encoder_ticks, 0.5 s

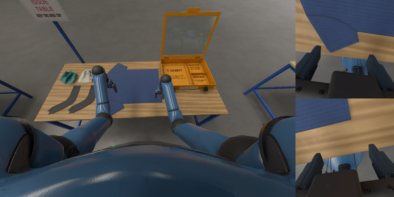R joints -11 20 87 0 -107 11, 543 -120 183, 0 0 -100, 0 -100 0, 94. L joints 12 25 88 0 -114 -12, 564 319 239, 0 0 -100, 0 -100 0, 94. Torso joints 815. Base. Head 0 60. Camera 97 2 925, 50 0 -87, 0 -100 0
1917,2274,3035,2048,834,2179,94,2184,2338,3054,2048,752,1913,94,815,0,0,2048,2049,2731

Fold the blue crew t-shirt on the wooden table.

1920,2273,3036,2049,835,2177,94,2181,2338,3056,2047,751,1915,94,815,-10,73,2075,2050,2730
